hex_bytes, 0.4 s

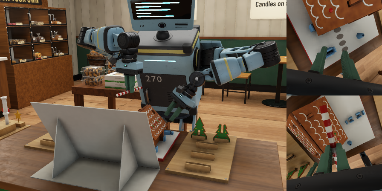R -60 281 1228, 0 100 1, -79 0 61, 11. L 116 418 1283, -59 81 -2, -51 -35 79, 31. Base. Camera 515, 0 24 97, 100 1 0

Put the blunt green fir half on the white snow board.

8285409BD8067F3501FFF78468A526842605AFAAEA800800800
